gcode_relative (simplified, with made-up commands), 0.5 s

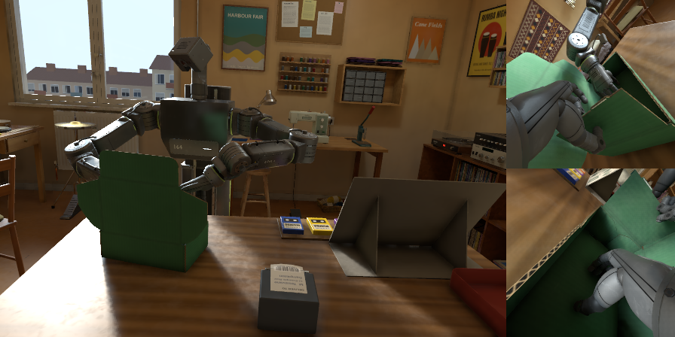R 538 -22 14, 0 1 -100, 19 98 1, 57, tips 11 4 104, 18 73 105, 3 74 105, -11 77 102, -23 78 91. L 568 95 132, 19 -15 -97, -10 98 -17, 31, tips 13 -10 92, 13 -69 91, 5 -37 63, -8 -33 56, -17 -33 50. Base. Camera 1424 346 494, -96 -8 -25, -10 99 6

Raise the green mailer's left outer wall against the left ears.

T1 G91 G1 X-0.4 Y-0.2 Z0.3 A0.0 B0.0 C0.0 S58.5
T2 G91 G1 X5.1 Y40.4 Z25.3 A0.0 B0.0 C0.0 S24.1
T2 M100 (thumb) -2.0 2.1 0.3
T2 M100 (ring) 0.3 -1.0 0.5
